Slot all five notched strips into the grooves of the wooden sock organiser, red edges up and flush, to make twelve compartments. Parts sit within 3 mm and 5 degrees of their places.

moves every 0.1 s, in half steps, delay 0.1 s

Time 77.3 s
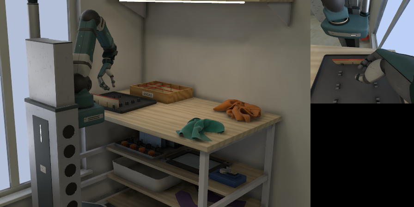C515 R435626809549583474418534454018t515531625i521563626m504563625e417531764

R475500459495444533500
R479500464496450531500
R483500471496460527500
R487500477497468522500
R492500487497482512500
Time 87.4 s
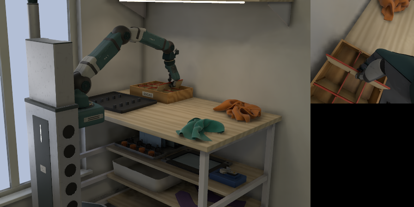C515 R523629846477576560553562442004t514533625i521551626m504554624e455550769

R490504510500500500500
R492506509i500504500
R494504505t501501499i500505500
Rt501502499i500505500
Rt501503499i500506500m500499500
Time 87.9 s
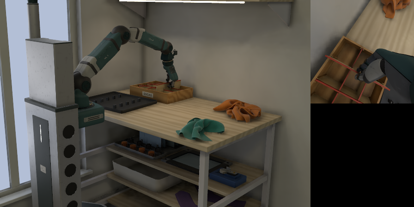C515 R520630848476576560553562442008t514531625i520552626m503556625e454551770

Rm500498500
R499502502t501504500i501505500
R499510502t501504499i501500500
R499520502t501505499i501497499m501499500
R499528502i500495498
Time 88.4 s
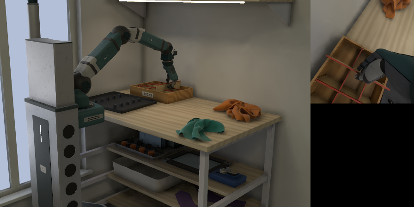C515 R520630848476576560553562442011t515532625i521557626m503557625e454551770

R499530502
R499530502
R500528500t500504499
R500518500t500501500m500499500
Rt500499500i500502500m500501500
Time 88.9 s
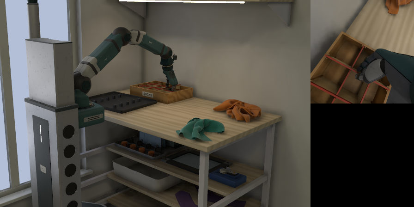C515 R520637849476576560553562442008t515532625i521552624m504558626e455553771

Rt500497500i500504501m500503500
Rt500495500i500506501m500506500
Rt501494500i500510501m500507500
Rt501498499i500509500
Rt500501499
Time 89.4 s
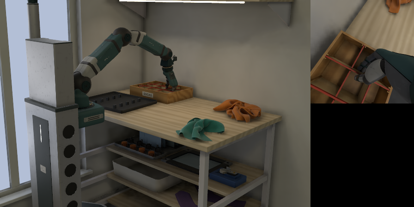C515 R520638849476576560553562442019t515527625i521558625m504563626e456553771

hold
hold
hold
hold
R500476500t500488500i500513500m500512499
R500450500t500486500i500515500m500514499
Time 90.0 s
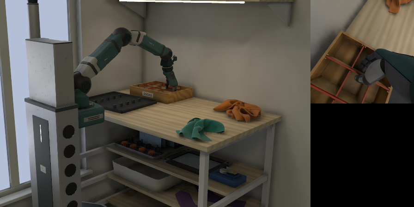C515 R520638849476576560553562442023t515528624i521565625m504566626e456553771

R497424498500500500500
R493410493i500505500
R482400483
R475396476
R470398470
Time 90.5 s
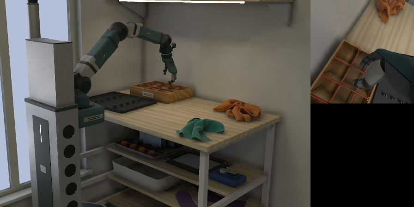C515 R517613845477576561553562442050t515514624i521579625m504579625e450543765

R470404470
R477424474
R482448483
R491476492
R497492498
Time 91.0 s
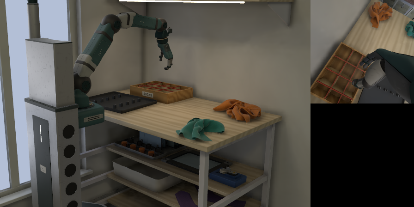C515 R512596840477576561553562442051t515514624i521579625m504579625e444536759

hold
hold
hold
hold
hold
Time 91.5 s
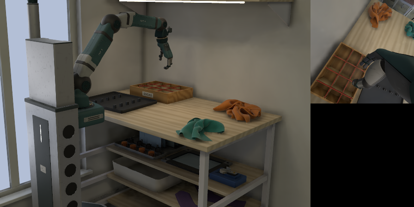C515 R512596840476576560553562442051t515514624i521579625m504579625e444536759

hold
hold
hold
hold
hold
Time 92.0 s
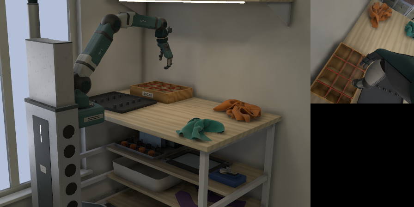C515 R512596840476576560553562442051t515514624i521579625m504579625e444536759

done
